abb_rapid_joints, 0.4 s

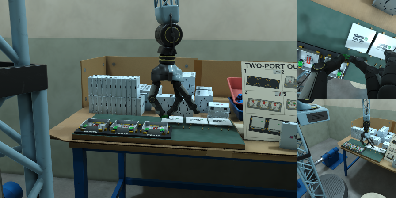R joints -1 71 -4 104 47 7 7, 636 -15 84, 2 2 -100, 60 -80 -1, 10, tips 0 -17 176, 30 113 166, 0 17 179, -30 113 166. Torso joints 799. Base. Camera -257 -421 339, 86 46 -21, 47 -88 1
MoveAbsJ [-1.0,70.5,-3.6,104.1,46.6,6.5,6.8], vmax, fine, tool0;
g_MoveTo 10.5;
Set_thumb [0.0,-16.5,176.1];
Set_index [30.3,113.1,166.0];
Set_middle [0.0,17.3,178.6];
Set_ring [-30.3,113.4,166.4];
Set_torso [799.0];
Set_base [0.0,0.0,0.0];

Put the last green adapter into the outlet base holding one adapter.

MoveAbsJ [5.6,69.6,5.6,109.6,37.2,0.8,-5.0], vmax, fine, tool0;
g_MoveTo 0.0;
Set_thumb [0.0,-13.2,174.8];
Set_index [30.3,112.6,166.3];
Set_middle [0.0,11.5,176.7];
Set_ring [-30.3,112.9,165.8];
